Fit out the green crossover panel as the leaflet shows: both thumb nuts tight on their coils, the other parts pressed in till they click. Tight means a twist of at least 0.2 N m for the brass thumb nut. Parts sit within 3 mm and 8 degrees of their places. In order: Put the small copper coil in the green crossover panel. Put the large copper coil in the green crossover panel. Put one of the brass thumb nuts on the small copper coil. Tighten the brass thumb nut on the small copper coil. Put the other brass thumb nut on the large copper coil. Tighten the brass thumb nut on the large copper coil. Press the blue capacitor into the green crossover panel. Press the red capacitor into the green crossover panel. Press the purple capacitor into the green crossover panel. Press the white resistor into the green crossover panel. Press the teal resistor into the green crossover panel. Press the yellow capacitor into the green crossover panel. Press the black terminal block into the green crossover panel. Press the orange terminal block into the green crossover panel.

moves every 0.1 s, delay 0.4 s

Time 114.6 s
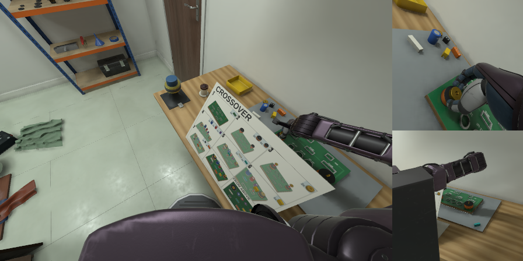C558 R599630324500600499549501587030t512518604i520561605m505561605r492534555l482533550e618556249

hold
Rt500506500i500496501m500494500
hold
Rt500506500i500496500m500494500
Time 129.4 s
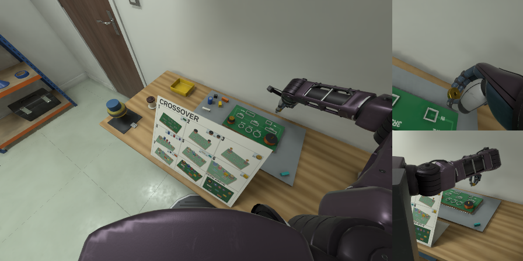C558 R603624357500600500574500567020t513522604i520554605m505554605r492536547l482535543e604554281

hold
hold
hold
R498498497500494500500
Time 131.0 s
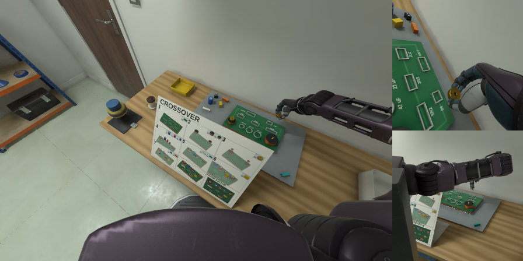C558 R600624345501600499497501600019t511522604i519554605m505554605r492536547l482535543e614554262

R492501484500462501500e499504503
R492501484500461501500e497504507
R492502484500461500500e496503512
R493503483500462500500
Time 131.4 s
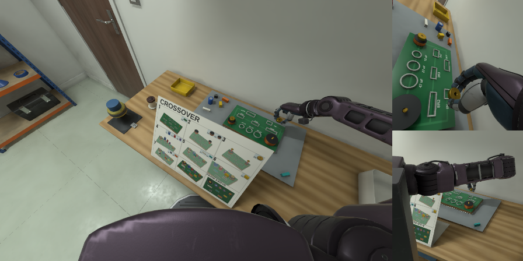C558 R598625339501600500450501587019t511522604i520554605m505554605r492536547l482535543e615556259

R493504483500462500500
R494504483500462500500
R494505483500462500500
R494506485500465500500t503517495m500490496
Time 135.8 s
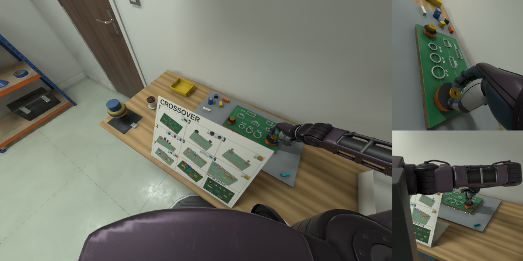C558 R592636323500600500498500600019t512523604i520554605m505555605r492536547l482535543e618558248

R499500499500548499500t502512497i499493498m500491496e488505537
R499501498500538499500
R498501498500529500500t502513496e490498526
R497501498499527500500t501514496e488486531
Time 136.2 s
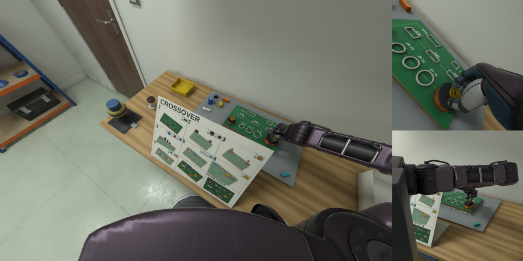C558 R592636324499600500560500580019t512523604i520554605m505554605r492536547l482535543e615560257

R498500499499521500500i498493498e487479531
R499500499499512499500t501515496i498491497m500489496
Rt501516495i498490497
hold
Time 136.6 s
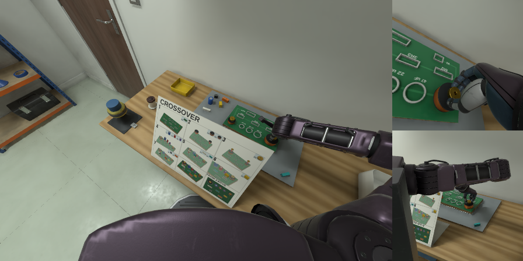C558 R592636324499600501588500547019t513523604i521555605m505554605r492536547l482535543e611560268

hold
R499500499500496500500t501509498i499495499m500494498
R499500499500489500500t500501500i500501500m499500500
R499500498500471500500t500498500i500502500m500502500
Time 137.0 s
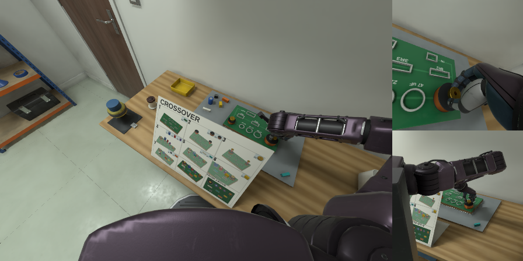C558 R592636324500600500593500537019t512523604i520554605m505554605r492536547l482535543e609556273

R498501499500453501500t499496500i500504500m500504500e518506457
R499500499500441501500t499496500i500504500m500504500
R500499499501438500500m500503500
R500497499501444500500i500501500m500502500r500500501l500500501
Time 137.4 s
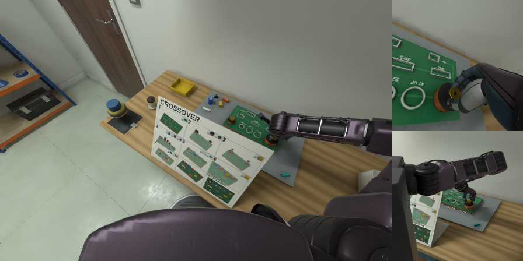C558 R592636323500600500586500552021t513522604i520556605m504555605r492536547l482535543e611556269

R499499499501449500500i500501500r500500503l500499502
R499499500501455500500m501501500r500499503l501498503
R500498501501462500500r500498506l500499504
R500498501501468501500r500500503
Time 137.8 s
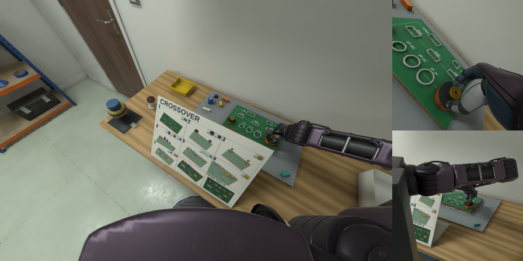C558 R592636323500600499526501596029t512518604i520560605m505560605r492536547l482535543e617557253

R500498501501471500500r500500503l500500502
R499499501501472500500r500500502l500500501
R499499501500469500500t501500500r500499503l500500501
R498500500500466500500r500500502l500500501
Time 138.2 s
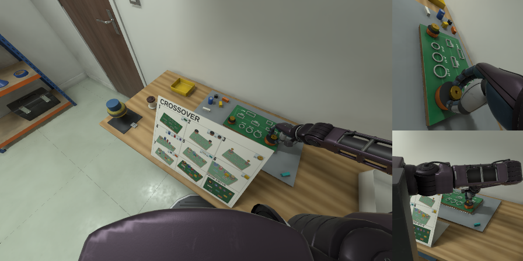C558 R592636323500600499474501597030t512518604i520560605m506560605r492534552l482533547e618556248

R498499500500463500500r500500501l501499502
R498499500500458500500
R498498500500449500500l500500501e490514530
R498499501500442501500l500500501
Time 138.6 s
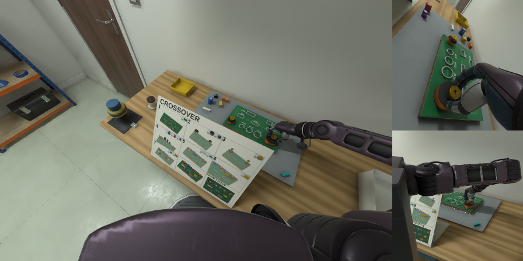C558 R592636323500600499438501579030t513518604i520560605m506560605r492534555l482533548e617556252

R498500500500438501500
R498499500500448500500
R499499499500470499500
hold
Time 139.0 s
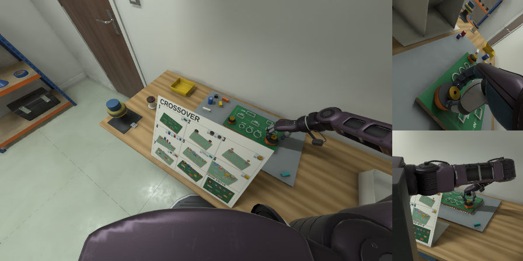C558 R592636323500600500404500526030t513518604i520560605m506560605r492534555l482533550e614560262

hold
hold
Rt500505500i500496500m500495500
hold
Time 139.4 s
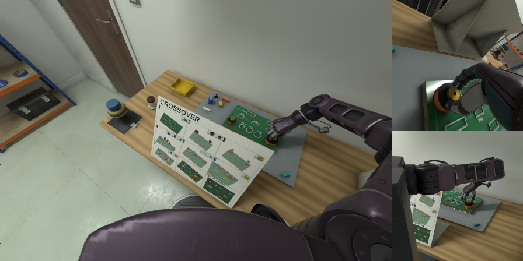C558 R592636323500600500402500480030t513518604i520560605m506560605r492534555l482532550e609563272

Rt500505500i500495500m500495500
Rt499500500i499500500m500499500
Rt501513497i499495499m499494498r500500499l500500499
Rt502526490i498488496m499488494r500500497l501500498
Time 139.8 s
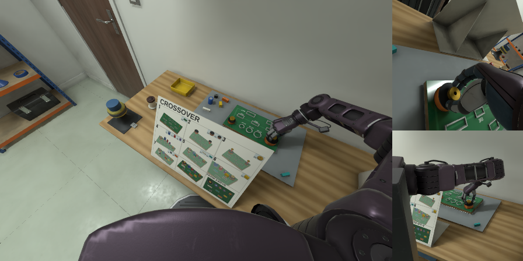C558 R592636323500600500402500480024t513521605i520558605m506557605r492534555l482532550e609563272

R499499500500502500500t504533485i498484494m499484492
R499499500500518500500t503529487m500485493l501500498e507496487
R498499500500538500500m500485494r500500498l500500498
R498499499500552500500t502527488i499486495r500500498
R499499499500555500500t502525490i499487496m499487495r500500498l500500498
R499499500501552500500t501522492i499489497m499488496r500500498
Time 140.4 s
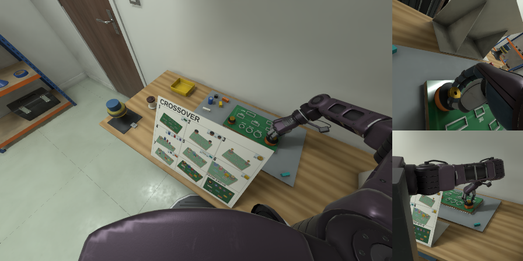C558 R592636323500600500402500482018t513525604i519555605m505555604r492534553l483532548e609563271

R499499500501549500500t502519493i498491497m499490496r500500498l501501498e510489470
R499499500501545500500t502517495i498492498r500500498
R499499500500537501500t502515495m500492497r500501498l500501498
R499499500500532501500t501514496i498493498
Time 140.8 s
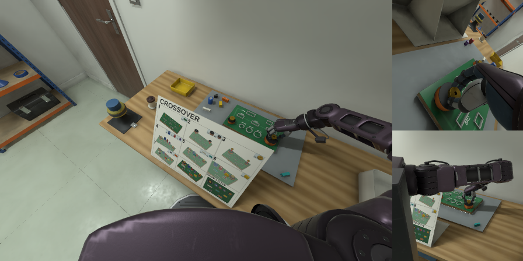C558 R592636324501600499411501546018t513525604i521555605m505556605r492534551l482533546e616559256

R499500500500530501500t501513496
R499500500500531500500t501514496r499501499l500501499
R499500500500532500500t501517495i499492498m500491497
R500499500500533500500t502518494i499491497m500490496
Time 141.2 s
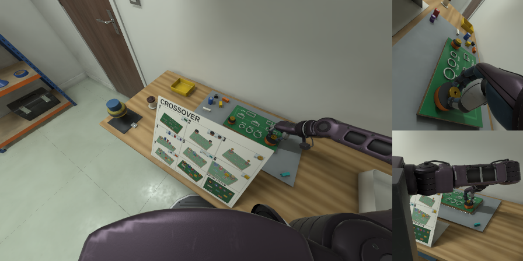C558 R592636323500600500448501586019t513524604i520555605m505556605r492534549l483534544e618557249

R500499500500536500500t502519493r500501499l500501500
R500499500500544499500t502518494
R500499500501552499500
R500499501501557500500
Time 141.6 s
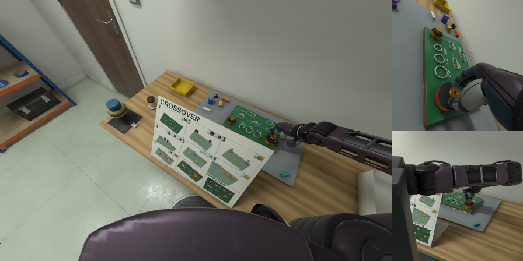C558 R592636323500600499487501599019t512524604i520555605m505556605r491535547l482535543e618557248

R500499500501552500500
R500499500500543500500
R500499500499533499500e490500528
R499500500499528500500e488488532
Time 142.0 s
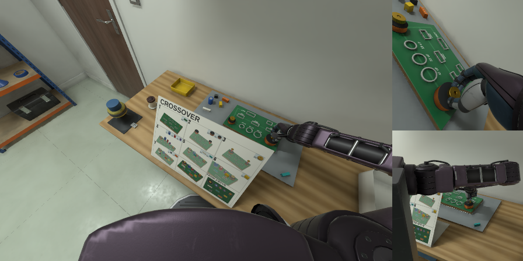C558 R592636323500600500545500590019t513524604i521555605m505556605r492536547l482535543e616560255

R499499500500524500500e487477533
R500499499500516499500
hold
R500499499
